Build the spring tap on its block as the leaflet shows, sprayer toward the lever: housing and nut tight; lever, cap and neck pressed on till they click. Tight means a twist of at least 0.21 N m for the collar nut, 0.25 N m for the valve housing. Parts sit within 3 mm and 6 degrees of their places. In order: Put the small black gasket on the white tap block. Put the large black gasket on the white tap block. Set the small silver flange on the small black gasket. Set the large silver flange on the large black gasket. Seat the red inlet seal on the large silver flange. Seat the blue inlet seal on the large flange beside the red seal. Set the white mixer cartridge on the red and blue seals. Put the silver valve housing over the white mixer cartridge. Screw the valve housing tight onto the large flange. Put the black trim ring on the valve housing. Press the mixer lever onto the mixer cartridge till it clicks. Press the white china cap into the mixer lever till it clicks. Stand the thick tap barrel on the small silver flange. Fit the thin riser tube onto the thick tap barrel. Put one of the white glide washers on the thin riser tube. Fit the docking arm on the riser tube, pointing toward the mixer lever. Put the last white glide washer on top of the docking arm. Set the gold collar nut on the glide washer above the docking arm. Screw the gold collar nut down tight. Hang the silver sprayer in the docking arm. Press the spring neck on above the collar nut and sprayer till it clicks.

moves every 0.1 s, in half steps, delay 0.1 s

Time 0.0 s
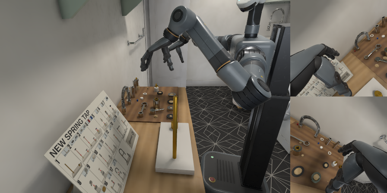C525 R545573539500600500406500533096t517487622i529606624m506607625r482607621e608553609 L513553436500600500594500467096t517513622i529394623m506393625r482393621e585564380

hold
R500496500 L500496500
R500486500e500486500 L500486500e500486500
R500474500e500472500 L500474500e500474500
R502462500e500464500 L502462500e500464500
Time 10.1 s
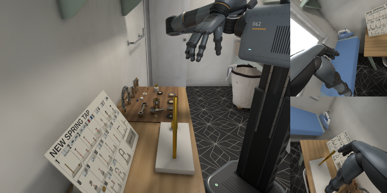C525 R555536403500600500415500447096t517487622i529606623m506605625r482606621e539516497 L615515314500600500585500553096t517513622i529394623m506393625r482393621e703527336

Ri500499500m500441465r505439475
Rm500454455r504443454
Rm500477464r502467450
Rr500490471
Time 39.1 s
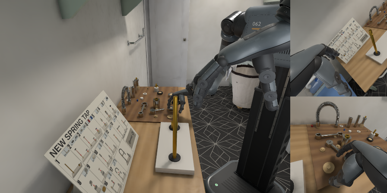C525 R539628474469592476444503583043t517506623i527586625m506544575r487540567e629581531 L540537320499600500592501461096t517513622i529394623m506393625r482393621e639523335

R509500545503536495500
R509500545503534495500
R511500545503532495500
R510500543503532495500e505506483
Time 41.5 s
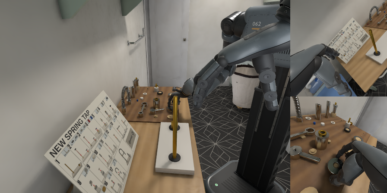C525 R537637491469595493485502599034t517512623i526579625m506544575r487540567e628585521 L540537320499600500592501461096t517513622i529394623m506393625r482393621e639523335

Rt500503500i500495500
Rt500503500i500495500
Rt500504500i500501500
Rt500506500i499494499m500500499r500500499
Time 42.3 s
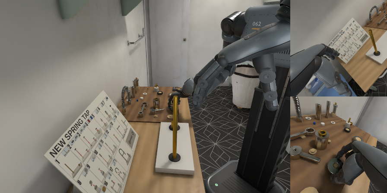C525 R537637491469595493485502599028t515515623i526574625m506544572r487540564e628585521 L540537320499600500592501461096t517513622i529394623m506393625r482393621e639523335

Rt504521496m500500497r500500497
Rm500500497r500500497
Rt505520497m500500497r500500497
hold
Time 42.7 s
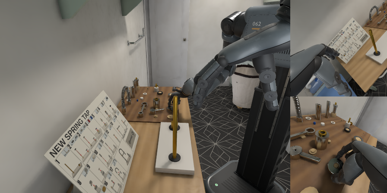C525 R537637491469595493485502599027t515516623i526574625m506544568r487540560e628585521 L541537320499600500592501461096t517513622i529394623m506393625r482393621e639523335

Ri498479495m500500497r500501497
hold
Ri498480495m500500497
R500496500
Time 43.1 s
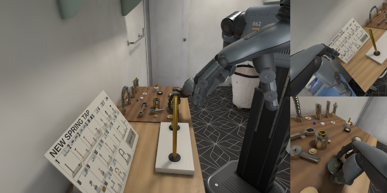C525 R537637491469595493485502599027t515516623i526574625m506544565r487541557e628585521 L541537320499600500592501461096t517513622i529394623m506393625r482393621e639523335

R499480494500498500500m500501498r500501499e495498507
R497462486500494502500
R493450465500482502500
R489444443500470500500
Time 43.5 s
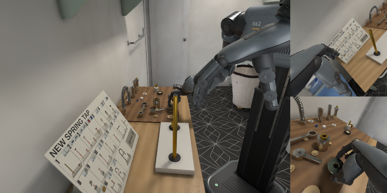C525 R536629487468594491478502598028t515516623i526574625m506545563r486542556e627585522 L540537320499600500592501461096t517513622i529394623m506393625r482393621e639523335

R489442431500466500500
R488440427500464500500
R488440425500464500500e456506496
R488440425500464500500
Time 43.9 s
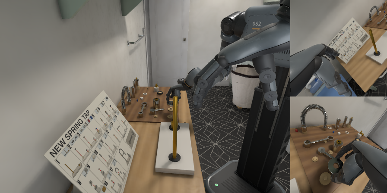C525 R534616471472595483453502588028t516516623i526574625m506545563r486542556e619586522 L541537320499600500592501461096t517513622i529394623m506393625r482393621e639523335

R488440425500464500500
R487440423500464500500
R487440423498464500500
R489440423498464500500e444502472
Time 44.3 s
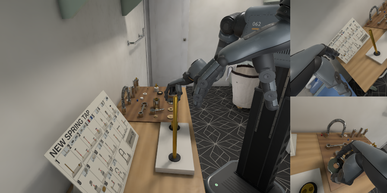C525 R531603453477594476431502572028t516516623i526574625m506545563r486542556e608588516 L540537320499600500592501461096t517513622i529394623m506393625r482393621e639523335

R489440423500464500500e439498469
R487440423500464498500t505521497
R487440423500464498500
R487440423498464500500
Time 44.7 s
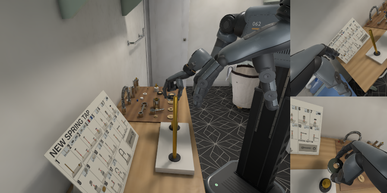C525 R529590436486595471413502550028t516516624i526574625m506545563r486542556e595587507 L540537320499600500592501461096t517513622i529394623m506393625r482393621e639523335

R487438423498464500500
R488438425500464500500
R489440423500464500500
R487440423498464500500e445474449
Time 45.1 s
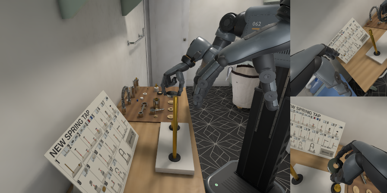C525 R526576418494595469403502524028t516516624i526574625m506545563r486542556e583583495 L540537320499600500592501461096t517513622i529394623m506393625r482393621e639523335

R487438423498464500500e445468449
R487438423498466500500e449464445
R487440423498466500500
R487440421498464500500
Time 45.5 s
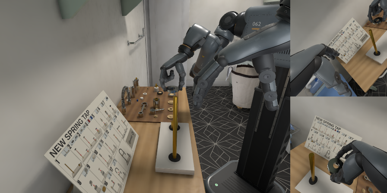C525 R524563401503595468400502497028t516516624i526574625m506545563r486542556e571575483 L540537320499600500592501461096t517513622i529394623m506393625r482393621e639523335

R489454423498466500500
R494472428498468500500
R501504453500480500500
R504530481
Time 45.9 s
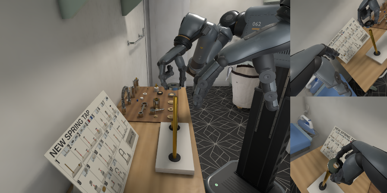C525 R523557386510595470403502474028t517516624i526574625m506545563r486542556e566568474 L540537320499600500592501461096t517513622i529394623m506393625r482393621e639523335

R503528495498498500500
hold
hold
hold
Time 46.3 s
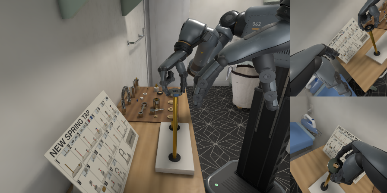C525 R524561385510595470404502473028t517516624i526574625m506545563r486542556e567570475 L540537320499600500592501461096t517513622i529394623m506393625r482393621e639523335

R502508500
R502518502
R502522502
R500528502
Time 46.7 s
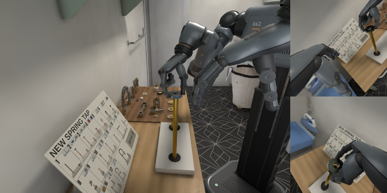C525 R524564385510595470404502474028t517516624i526574625m506545563r486542556e568571476 L540537320499600500592501461096t517513622i529394623m506393625r482393621e639523335

R500548502
R500566500
R500578500e520522529
R500584502e520520531
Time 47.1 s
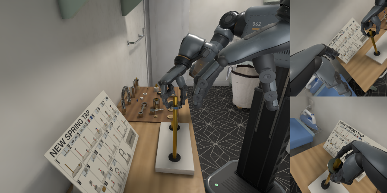C525 R524577385510595470404502474028t517515624i526574625m506545563r486542556e572576481 L541537320499600500592501461096t517513622i529394623m506393625r482393621e639523335

R500588502e522520528
R500586500
R498586500
R498586500
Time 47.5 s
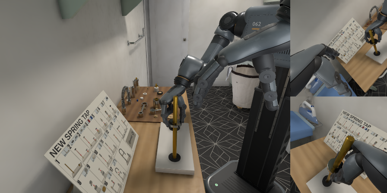C525 R524597385510595470404502473028t517515624i526574625m506545563r486542556e577580486 L541537320499600500592501461096t517513622i529394623m506393625r482393621e639523335

R498588500
R498588502
R500586500e514508510
R498584500e511506504
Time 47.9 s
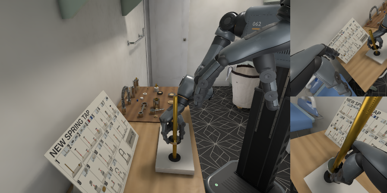C525 R524617385510595470404502473028t517515624i526574625m506545563r486542556e581582489 L541537320499600500592501461096t517513622i529394623m506393625r482393621e639523335

R498576502e512506500
R498566502e510504498
R500550502e506502497
R498532500t503516498i499485497
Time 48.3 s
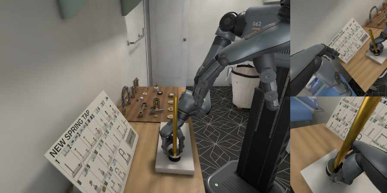C525 R524631385510595470404502473028t517515624i526574625m506545563r486542556e583583488 L541537320499600500592501461096t517513622i529394623m506393625r482393621e640523335

R498512500t501505499i500495499
Rt501500500i500501500
Rt500499500i500502500
Rt499498500i500502500
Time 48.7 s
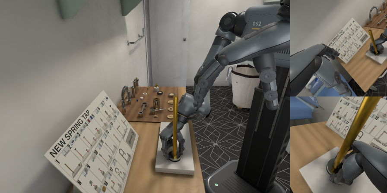C525 R524632385510595469404502473031t517513624i526575625m506545563r486542556e583583488 L541537320499600500592501461096t517513622i529394623m506393625r482393621e639523335

R500504502i500502500
Rt500495500i501506500m500500502r500499502
Rt499491500i501510500m500499506r500499505
Rt499490500m500498507r500499505
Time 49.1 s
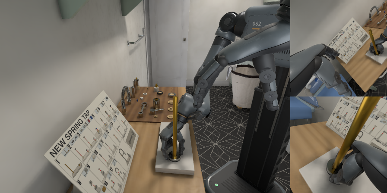C525 R524632385510595469404502473036t518510624i527581625m506545565r487541558e583583488 L541537320499600500592501461096t517513622i529394623m506393625r482393621e639523335

Rt499490499m500499508r500499506
Rt499493499m500500506r500499505
Rr500499505
hold
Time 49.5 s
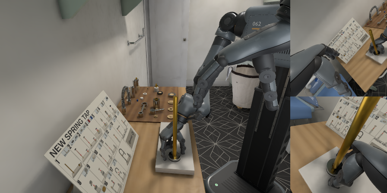C525 R523632385510595469404502473046t517502623i527586625m506544574r487540565e583583488 L540537320499600500592501461096t517513622i529394623m506393625r482393621e639523335

Rt499499500m500500501
hold
Rt499501500
hold
Rt499502500
hold
Rt499503501
hold
R498500502t499504501
R496486511
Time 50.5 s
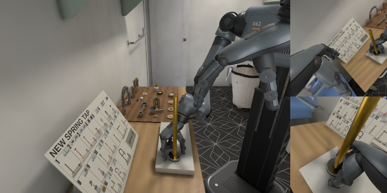C525 R524632385510595469404502473045t517504624i527586625m506544575r487540567e583583488 L541537320499600500592501461096t517513622i529394623m506393625r482393621e639523335

R491468528500504502500t499499500i501504500
R488462555498510500500
R487466580498518500500t500497499
R486474596500524500500t501498500
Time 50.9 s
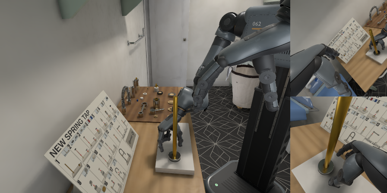C525 R521625397507594468402501481047t516503624i527590625m506544575r487540567e586585497 L540537320499600500592501461096t517513622i529394623m506393625r482393621e639523335

R487482600500526500500t501499500e529508564
R485486603498528500500e531504563
R486486605498528498500e536502558
R486486605498528498500e537500554
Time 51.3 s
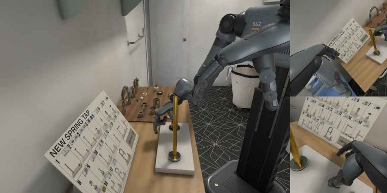C525 R517622420501594466400502502048t517502624i527590625m506544575r487540567e593586511 L540537320499600500592501461096t517513622i529394623m506393625r482393621e639523335

R487486602498528500500e536498550
R486484605500528500500e535496546
R485484603500528500500e535494542
R487486600498528500500e536492538
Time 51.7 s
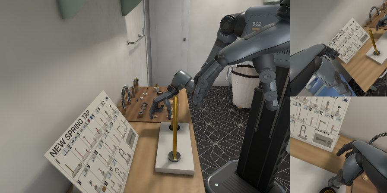C525 R514619443493593465403502524048t517502624i527590625m506544575r487540567e601585522 L541537320499600500592501461096t517513622i529394623m506393625r482393621e639523335

R487486600498528500500e535492536
R485486603500528500500e533492532
R485486603500528500500e530490529
R485486601498528502500e530490527
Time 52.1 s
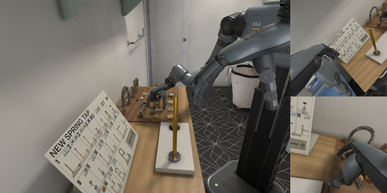C525 R510616466486593466410503544048t517502624i527590625m506544575r487540567e609583529 L541537320499600500592501461096t517513622i529394623m506393625r482393621e639523335

R487484600498528502500e527490523
R487484600498528500500e524492520
R487486600498528500500e521492516
R497492602500528502500e530490517
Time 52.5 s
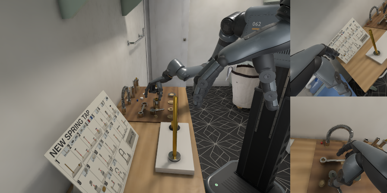C525 R506612489478592468422503563048t517502624i527590625m506544575r487540567e615581534 L541537320499600500592501461096t517513622i529394623m506393625r482393621e639523335

R513498601500526502500e542488518
R535508595500524500500e558486517
R551518586500520500500e572482515
R564524577500516502500e584476512
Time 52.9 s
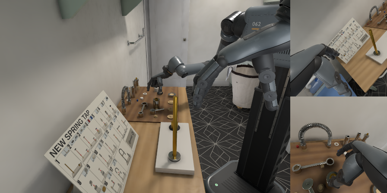C525 R513614510472592472435503576048t517502624i527590625m506544575r487540567e627577538 L540537320499600500592501461096t517513622i529394623m506393625r482393621e639523335

R572528570500512502500e589472507
R576532569500512500500e590468501
R574530567500512500500e583466496
R574530565500512500500e578464491
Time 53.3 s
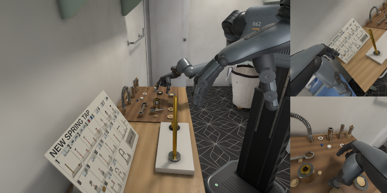C525 R529621526469592475442503582048t517502624i527590625m506544575r487540567e647570539 L541537320499600500592501461096t517513622i529394623m506393625r482393621e639523335

R574532567500512500500e573462488
R574532567500512500500
R569528562500510500500
R555522551500508500500
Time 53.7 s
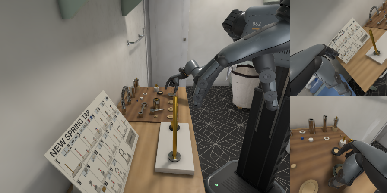C525 R545627540467591477450503586048t517502624i527590625m506544575r487540567e662562535 L541537320499600500592501461096t517513622i529394623m506393625r482393621e639523335

R539516535500506500500
R520510519
hold
R500500500
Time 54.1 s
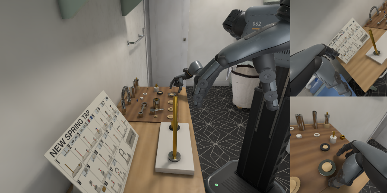C525 R551630545466591478452503588048t517502624i527590625m506544575r487540567e666560533 L541537320499600500592501461096t517513622i529394623m506393625r482393621e639523335

hold
R498502498
R488516492e485512505
R477532486e472518514
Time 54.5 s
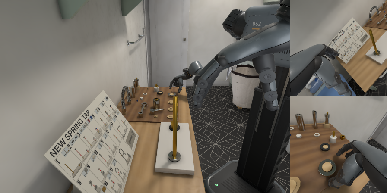C525 R550631545466591478452503588048t517502624i527590625m506544575r487540567e664561533 L541537320499600500592501461096t517513622i529394623m506393625r482393621e639523335

R473536485e467518519
R477530488498500500500e473516509
R488518492
hold
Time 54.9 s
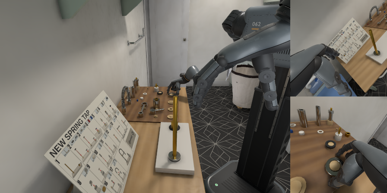C525 R545637542466591477452504588048t517502624i527590625m506544575r487540567e659565535 L540537320499600500592501461096t517513622i529394623m506393625r482393621e639523335

hold
Rt500501500i500497500
Rt500503500i499495500
hold
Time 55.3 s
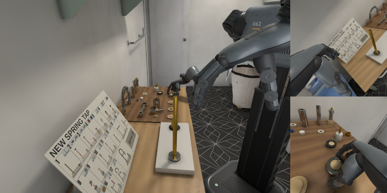C525 R545637542466591477452504588046t517503624i527588625m506544575r487540567e659565535 L541537320499600500592501461096t517513622i529394623m506393625r482393621e639523335

Rt500503500i499495500
Rt500503500i499495500
Rt500503500i499495500
Ri500495500
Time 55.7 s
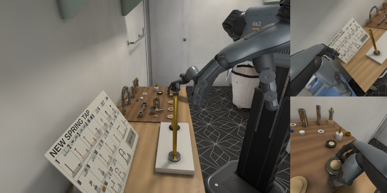C525 R545637542466591477452504588040t517507624i527582625m506544575r487540567e659565535 L541537320499600500592501461096t517513622i529394623m506393625r482393621e639523335

Rt500502500i500499500
Rt500502500i500501500
R500500500t500502500i500501500
Rt500503500
Rt500503500
Rt500503500
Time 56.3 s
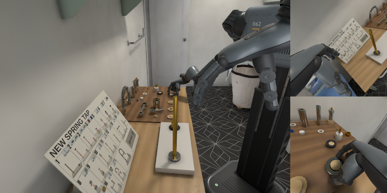C525 R545637542466591477452504588036t517511624i527582625m506544575r487540567e659565535 L540537320499600500592501461096t517513622i529394623m506393625r482393621e639523335

Rt500503500
Rt500501500i500497500
Rt500509499i499489499m500500498r500500498
Rt501516498i499482497m500500497r500500497
Rt501519498i498481497
Rt502521497i498480496m500500497r500500497
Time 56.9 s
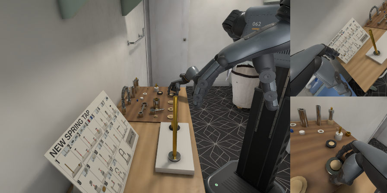C525 R545637542466591477452504588032t516513624i526579625m506544572r487540564e659565535 L540537320499600500592501461096t517513622i529394623m506393625r482393621e639523335

Rm500500497r500500497
Rt503521497m500500497
Ri498480496m500500497r500500497
hold
Rt504520497m500500497r500500497
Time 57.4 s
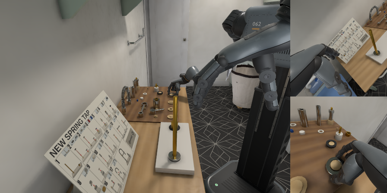C525 R545637542466591477452504588032t515513624i526579625m506544568r487540560e659565535 L540537320499600500592501461096t517513622i529394623m506393625r482393621e639523335

hold
Rm500500497r500501498
hold
R500496500
R497482494500498500500m500501499r500501499
R489466484500496500500
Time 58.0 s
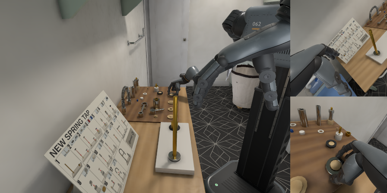C525 R545637542466591477452504587032t516513624i526579625m506544564r487541557e659564536 L540537320499600500592501461096t517513622i529394623m506393625r482393621e639523335

R471458457500488500500
R455460433500480500500e465504527
R446462423500478500500e453510529
R446462421502476500500e446514525
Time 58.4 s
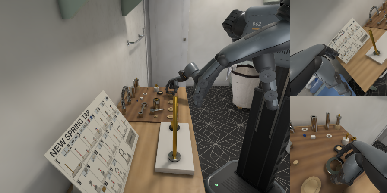C525 R538628531468591474443504582032t516513624i526579625m506545564r487542557e652565541 L541537320499600500592501461096t517513622i529394623m506393625r482393621e639523335

R444460419500476500500e439518522
R444460419500476500500e433518521
R446460421500476500500e428518518
R446460419500476500500e425516512
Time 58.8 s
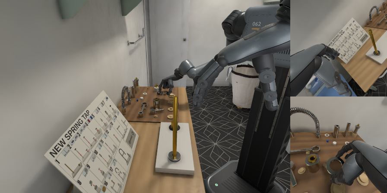C525 R525620513474591469428503570032t516513624i526579625m506545564r487542557e638569545 L541537320499600500592501461096t517513622i529394623m506393625r482393621e639523335

R448462418500474500500e424516507
R453466415500474500500e425514500
R470476408498472500500t505520497r500501500e434512496
R489488400498470500500e446512492
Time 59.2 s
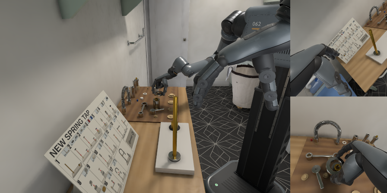C525 R515612494480591465416503554032t516513624i526579625m506545564r487542557e621572545 L540537320499600500592501461096t517513622i529394623m506393625r482393621e640523335

R509502400500470500500e463512489
R526512403500472500500e477510486
R534518404498472500500e483512485
R537522405498470500500e482514483
